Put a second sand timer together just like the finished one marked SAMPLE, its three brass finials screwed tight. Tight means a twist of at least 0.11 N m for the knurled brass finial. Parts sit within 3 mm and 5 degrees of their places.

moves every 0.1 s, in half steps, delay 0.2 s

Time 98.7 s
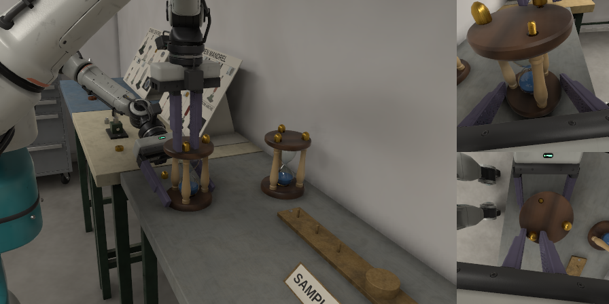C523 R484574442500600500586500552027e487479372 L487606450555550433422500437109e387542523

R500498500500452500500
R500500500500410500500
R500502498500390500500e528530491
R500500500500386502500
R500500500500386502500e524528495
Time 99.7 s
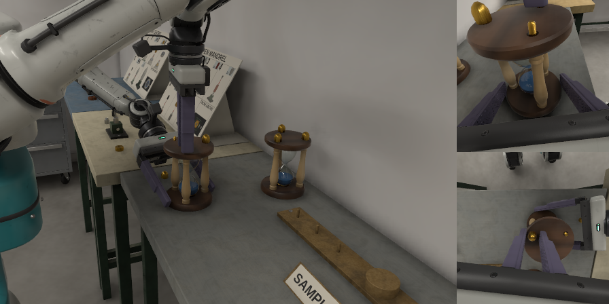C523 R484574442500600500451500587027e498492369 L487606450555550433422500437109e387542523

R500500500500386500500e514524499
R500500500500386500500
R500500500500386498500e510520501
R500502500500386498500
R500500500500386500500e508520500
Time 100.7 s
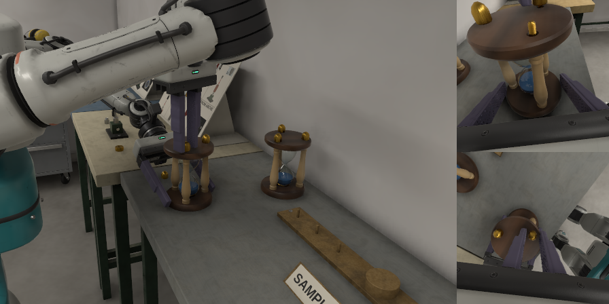C523 R484574442500600500455500411027e504505369 L487606450555550433422500437109e387542523

R500500500500386500500
R500500500500386500500
R500502500500386500500e504516502
R500500500500386500500
R500500500500386500500
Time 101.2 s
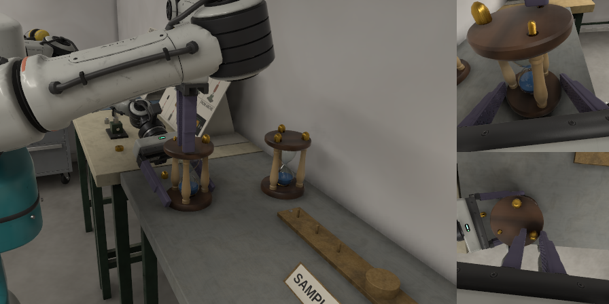C523 R484574441500600500557500418027e506510370 L487606450555550433422500437109e387542523

R500500500500394500473e504514500
R498500500500434500500
hold
hold
R500500500500500500500
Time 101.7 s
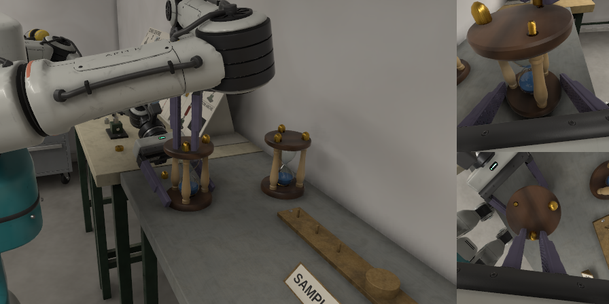C523 R484573442500600500599500487017e506513370 L487606450555550433422500437109e387542523

hold
R500500500500508500500
R500500500500548500500
R500500500500590500500e498488496
R500500500500610500500
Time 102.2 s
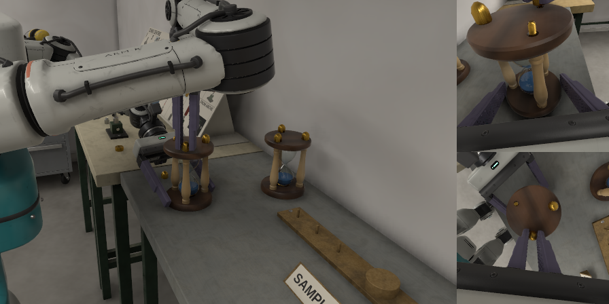C523 R484573441500600500596500473017e506513370 L487606450554550433422500437109e387542523

R500500500500614500500e496482496
R498500500500614500500
R498500500500614500500e494480498
R500500500500614500500
R500500500500614500500e494480498
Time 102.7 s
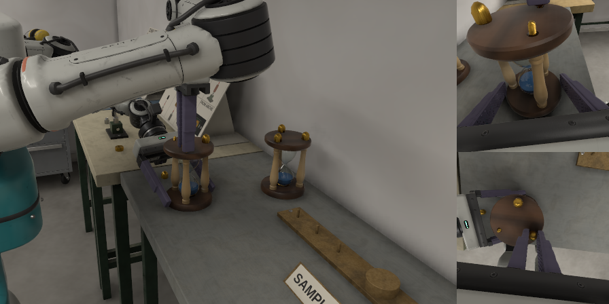C523 R484573441500600500523500403017e505508369 L487606450554550433422500437109e387542523

R500500500500614500500
R500500500500614498500e492478500
R500500500500614500500
R500500500500614500500e490476501
R500500500500614500500
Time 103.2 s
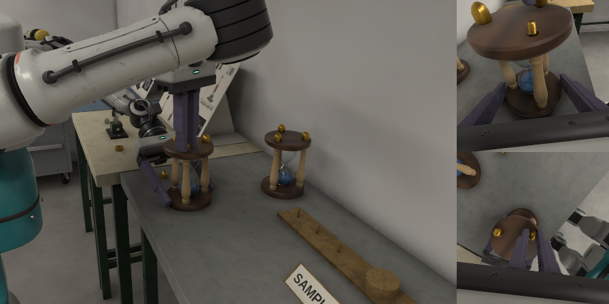C523 R484574441500600500425500434017e504503369 L487606450555550433422500437109e387542523

R500500500500614500500
R500500500500614500500e488474501
R500500500500614500500
R500500500500614500500e486474503
R500500500500614500500
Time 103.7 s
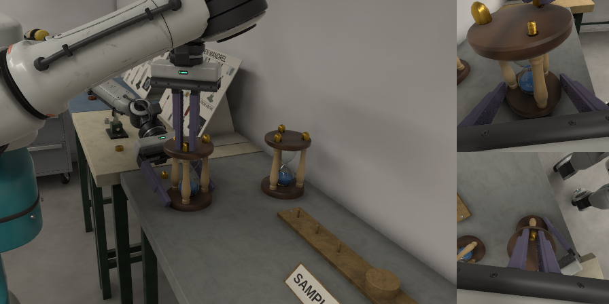C523 R484574441500600500406500534017e501496369 L487606450555550433422500437109e387542523

R500500500500614500500e482472503
R500500500500614500500
R500500500500614500500e480470505
R500500500500614500500
R500500500500614500500
